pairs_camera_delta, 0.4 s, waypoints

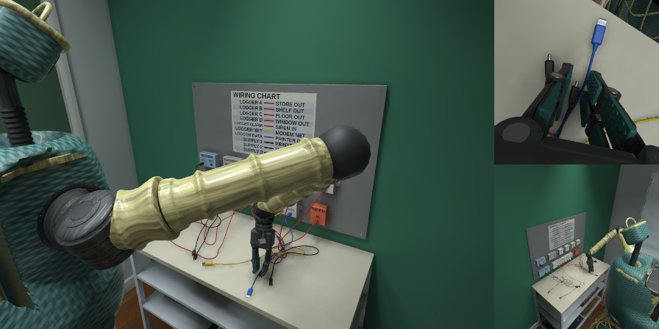R 51 385 1040, -6 99 12, -93 -10 35, 22. Camera 766, -2 -94 -34

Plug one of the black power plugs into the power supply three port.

position x=+0 y=+8 z=+2 rotation rx=+0.0 ry=-0.1 rz=-0.1 grip=-3
